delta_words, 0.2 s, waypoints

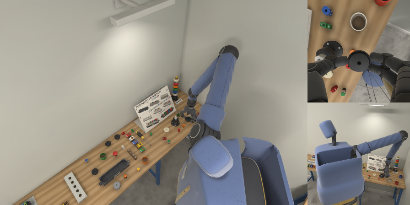R 305 1468 1090, -1 100 0, 86 1 -50, 48, tips 0 -37 161, 15 34 161, -15 35 162. Base. Camera 2386, -1 75 66, 100 1 0

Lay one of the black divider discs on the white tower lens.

R right 24 down 14 away 44 ccw 5 close 15t500503499i500499499m500497499 B500500500
